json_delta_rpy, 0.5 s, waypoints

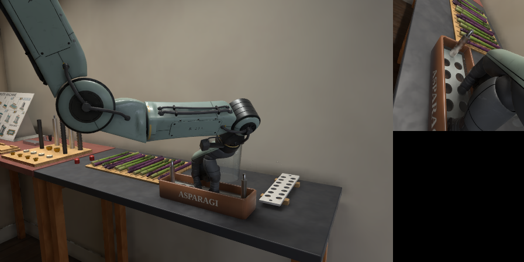R 512 -149 34, 1 2 -100, 40 92 2, 27, tips 20 24 148, 20 88 150, 8 53 84, -13 49 74. Base. Camera -129 -569 354, 80 56 -18, 57 -82 0

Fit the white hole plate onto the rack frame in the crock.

{"arm": {"position": {"x": -0.4, "y": 0.5, "z": 24.1}, "rotation": {"roll": 0.0, "pitch": -0.1, "yaw": 0.0}, "grip": 0.26, "thumb": {"thumb_x": 0.0, "thumb_y": -1.4, "thumb_z": 0.0}, "index": {"index_x": 0.1, "index_y": 1.1, "index_z": 0.0}, "middle": {"middle_x": 0.0, "middle_y": 0.4, "middle_z": 5.3}, "ring": {"ring_x": 0.0, "ring_y": -1.0, "ring_z": 6.0}}}
